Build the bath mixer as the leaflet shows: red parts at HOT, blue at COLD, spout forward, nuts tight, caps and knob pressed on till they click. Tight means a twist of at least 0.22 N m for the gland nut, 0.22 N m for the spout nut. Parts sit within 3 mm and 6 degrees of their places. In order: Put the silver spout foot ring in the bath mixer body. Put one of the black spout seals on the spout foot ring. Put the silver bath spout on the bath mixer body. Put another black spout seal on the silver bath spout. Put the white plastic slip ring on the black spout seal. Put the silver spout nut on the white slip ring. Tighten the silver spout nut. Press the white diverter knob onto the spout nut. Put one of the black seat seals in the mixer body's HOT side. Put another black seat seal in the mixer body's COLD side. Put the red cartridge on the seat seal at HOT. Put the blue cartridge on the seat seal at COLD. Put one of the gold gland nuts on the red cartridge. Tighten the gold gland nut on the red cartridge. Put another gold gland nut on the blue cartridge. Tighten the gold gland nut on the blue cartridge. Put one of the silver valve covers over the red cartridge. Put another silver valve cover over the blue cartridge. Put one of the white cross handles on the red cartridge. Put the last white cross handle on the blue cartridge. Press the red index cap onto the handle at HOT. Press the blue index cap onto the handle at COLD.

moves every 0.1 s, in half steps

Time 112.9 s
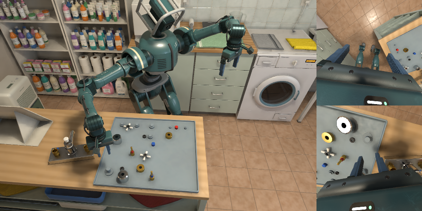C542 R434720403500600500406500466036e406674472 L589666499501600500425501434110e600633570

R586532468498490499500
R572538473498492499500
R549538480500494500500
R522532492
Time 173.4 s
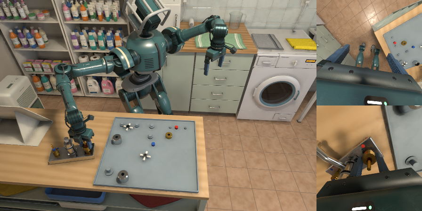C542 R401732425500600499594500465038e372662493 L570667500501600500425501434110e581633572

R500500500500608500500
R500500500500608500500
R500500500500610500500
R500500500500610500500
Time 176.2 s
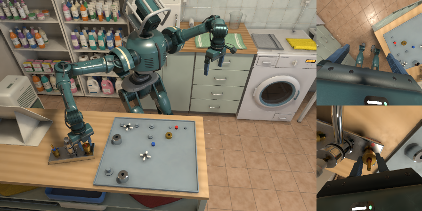C542 R401733425500600499576501565038e373659492 L570667500501600500425501434110e581633572

hold
R500500500500500500515
R500500500500500500511
hold
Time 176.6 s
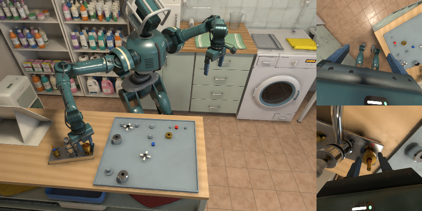C542 R401733425500600499576501565049e373659492 L570667500501600500425501434110e581633572

hold
R500500500500492500500
R500500500500450500500
R500500500500408500500
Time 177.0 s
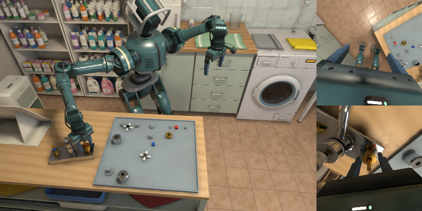C542 R401733425500600499558501582049e373659492 L570667500501600500425501434110e581633572

R500500500500390500500
R500500500500384500500
R500500500500384500500
R500500500500386500500e498510499
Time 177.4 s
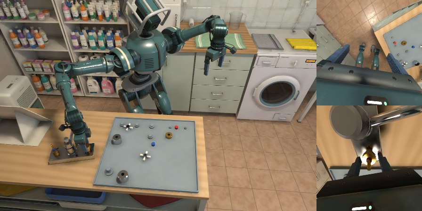C542 R401733425500600499486501599049e372659492 L570667500501600500425501434110e581633572

R500500500502384501500
R500500500500384500500
R500500500500386500500
R500500500500384500500
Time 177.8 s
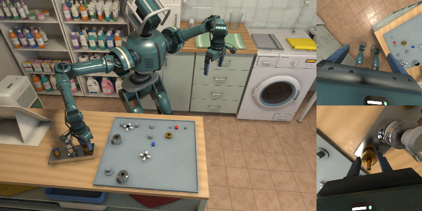C542 R401733425500600499410500543049e372660492 L570667500501600500425501434110e581633572

R500500500500384500500
R500500500500384500500
R500500500500384500500
R500500500500384500500
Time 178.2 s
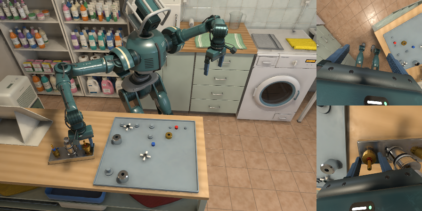C542 R401733425500600499405500468049e372661492 L570667500501600500425501434110e581633572

R500500500502386501500e500512497
R500500500502386501500
R500500500500384500500
R500500500500384500500
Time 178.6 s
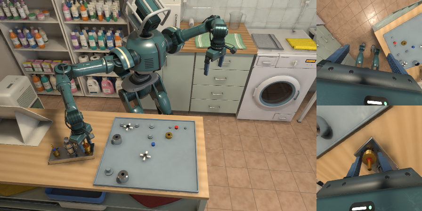C542 R401733425500600499463499407049e372662492 L570667500501600500425501434110e581633572

R500500500500384500500
R500500500500384500500
R500500500500384500500
R500500500500386500500
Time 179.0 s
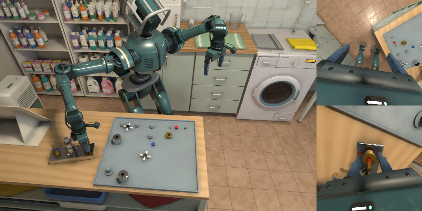C542 R401733425500600499557500418049e372662492 L570666500501600500425501434110e581633572

R500500500500386500500
R500500500500392500500
R500500500500432500500
R500500500500476500500
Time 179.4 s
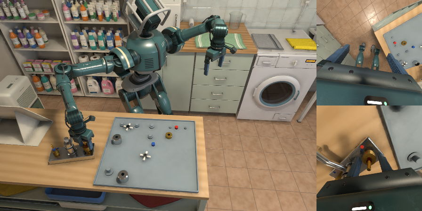C542 R401733425500600499594500466049e372662492 L570667500501600500425501434110e581633572

hold
hold
R500500500500500500472
hold
hold
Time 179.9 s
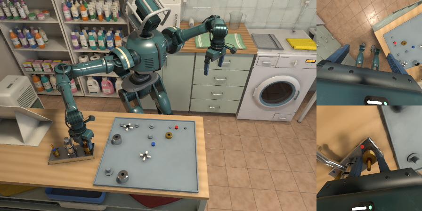C542 R401733425500600499594500467039e372662492 L570667500501600500425501434110e581633572

hold
R500500500500508500500e498506503
R500500500500550500500e498506503
R500500500500592500500
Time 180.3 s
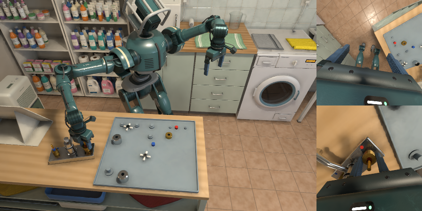C542 R401733425500600499588500452038e372663493 L570667500501600500425501434110e581633572

R500500500500612500500
R500500500500616500500
R500500500500616500500
R500500500500616500500
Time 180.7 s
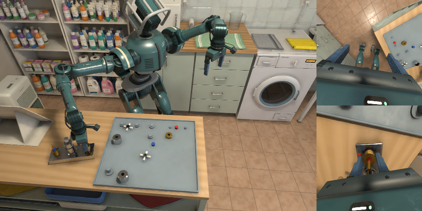C542 R401733425500600500521500402038e372662492 L570667500501600500425501434110e581633572

R500500500499614502500
R500500500499616502500e499502502
R500500500500616500500
R500500500498616499500
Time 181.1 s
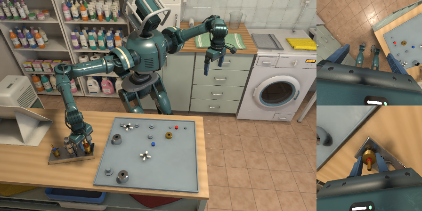C542 R401733425500600500439500421038e372662492 L570666500501600500425501434110e581633572

R500500500499614502500
R500500500500616500500
R500500500500616500500
R499500502500616500500
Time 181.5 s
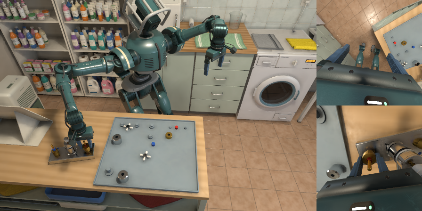C542 R401733425500600499400500496038e372661492 L570667500501600500425501434110e581633572

R500500500500614500500e499502502
R500500500500614500500
R500500500500616500500
R500500500500618500500
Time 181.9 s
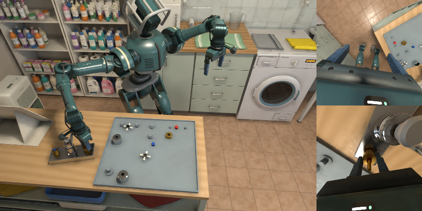C542 R401733425500600499424500565038e372660492 L570666500501600500425501434110e581633572

R500500500500616500500
R500500500500612500500
R500500500500590500500e499502502
R500500500500564500500
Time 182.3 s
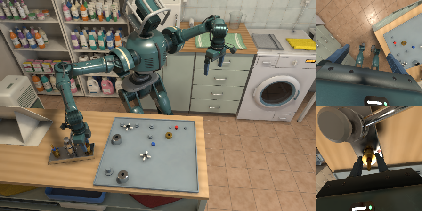C542 R401733425500600499505501600038e372660492 L570667500501600500425501434110e581633572

R500500500500540500500
R500500500500522500500
hold
hold
